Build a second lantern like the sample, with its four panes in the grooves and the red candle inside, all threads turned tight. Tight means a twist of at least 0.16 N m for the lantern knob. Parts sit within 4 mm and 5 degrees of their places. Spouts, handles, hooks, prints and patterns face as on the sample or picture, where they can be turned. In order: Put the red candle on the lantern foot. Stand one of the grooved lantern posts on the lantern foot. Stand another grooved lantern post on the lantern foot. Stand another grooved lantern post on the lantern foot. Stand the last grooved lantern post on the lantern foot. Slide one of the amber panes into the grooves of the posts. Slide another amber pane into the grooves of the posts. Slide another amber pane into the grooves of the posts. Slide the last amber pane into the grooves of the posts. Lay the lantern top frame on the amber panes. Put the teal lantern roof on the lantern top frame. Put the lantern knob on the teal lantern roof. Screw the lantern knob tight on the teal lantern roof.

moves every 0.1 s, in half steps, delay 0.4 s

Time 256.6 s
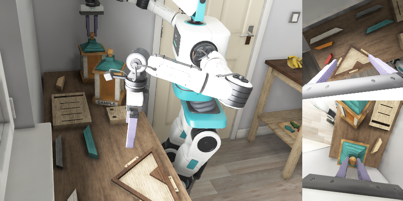C529 R426635668500600500407500464030e499581680 L494647450494600500494500600128e571596440

R500500500500600500500
R500500500500600500500
R500500500500600500500e501490496
R502500501500600500500
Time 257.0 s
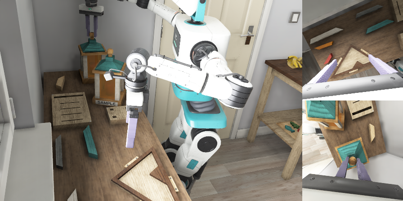C529 R426636668500600500402500517030e499580679 L494647450494600500494500600128e571596440

R502500501500602500500
R500500500498602499500
R500500500498600499500
R501500498500600500500
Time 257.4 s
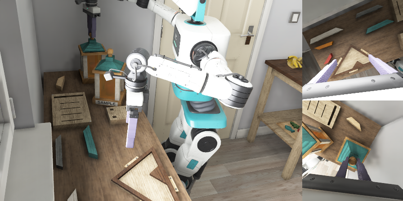C529 R426636668500600500441500581030e499579679 L494647450494600500494500600128e571596440

R501500498500600500500
R501500498498600499500
R501500498500602500500e504488495
R501500498500602500500
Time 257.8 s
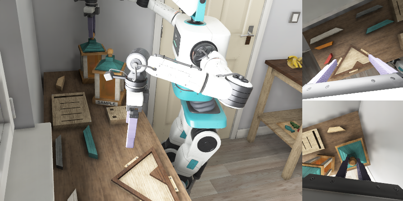C529 R426636668500600500513500599030e500578679 L494647450494600500494500600128e571596440

R501500498500600500500
R500500500499600502500
R500500500499600502500
R500500500500598500500
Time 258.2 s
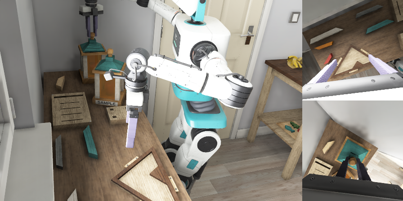C529 R426636668500600500578500563030e500577678 L494647450494600500494500600128e571596440

R500500500500582500500
R498500499500564500500
R498500499500556500500
R500500500500552500500
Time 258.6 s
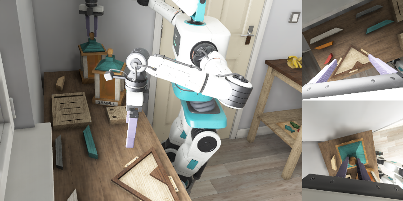C529 R426636668500600500598500483030e500576678 L494647450494600500494500600128e571596440

R500500500500542500500
R500500500500534500500
R500498500500524500500
R500498500500516500500
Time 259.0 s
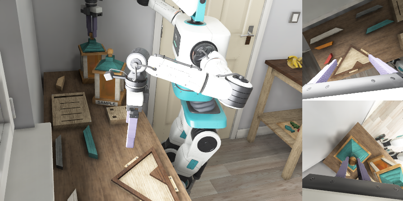C529 R426636668500600500576500435030e500575677 L494647450494600500494500600128e571596440

R498500499500512500500
R499500497500510500500
hold
hold
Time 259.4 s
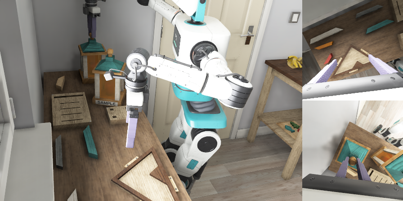C529 R426636668500600500557500418030e500575677 L494647450494600500494500600128e571596440

R500500500
hold
hold
R500500500500502500514
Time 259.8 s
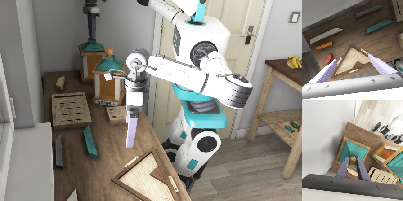C529 R426636668500600500552500414030e500575677 L494647450494600500494500600128e571596440

hold
hold
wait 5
R500486500500500500520
R500472500
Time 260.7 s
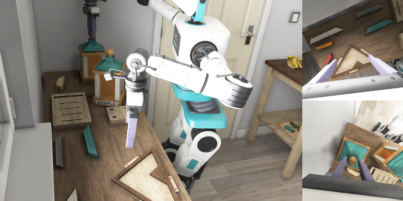C529 R426636668500600500551500414044e500575677 L494647450494600500494500600128e571596440

R503458499
R511454498
R530458493e525470515
R549466491e544468534
R567474489
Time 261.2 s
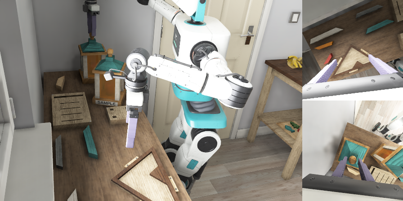C529 R426632668500600500551500414055e500574676 L494647450494600500494500600128e571596440

R575480485500500500500
R561488487
R541494493
R518498496
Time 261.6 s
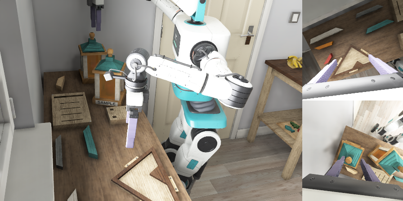C529 R434623666500600500551500414064e505568679 L494648450494600500494500600128e571596440

hold
hold
hold
hold
